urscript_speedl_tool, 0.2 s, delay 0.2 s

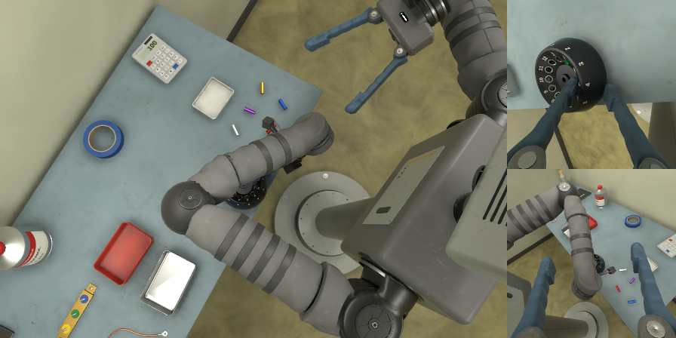R 138 588 261, -75 50 -43, -48 5 88, 124. L 18 986 139, -46 85 -26, 74 52 43, 42. Camera 1021, 0 99 16, 100 0 0

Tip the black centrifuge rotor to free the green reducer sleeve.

speedl(in_tool([0.000, 0.000, 0.000, 0.00, 0.00, 0.00]), a=5) # right
rq_move(0) # right
speedl(in_tool([-0.053, 0.045, -0.026, 0.00, 0.32, 0.52]), a=5) # left
rq_move(186) # left
